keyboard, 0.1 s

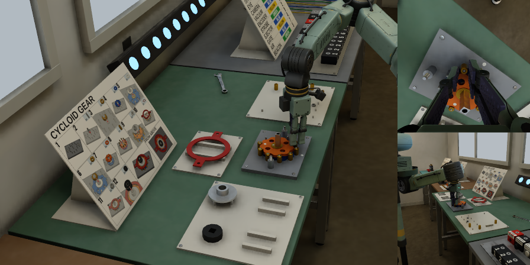R 234 867 1385, 0 100 0, 24 0 -97, 18. Base. Camera 912, -3 52 86, 100 6 0

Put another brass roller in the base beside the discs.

> r6
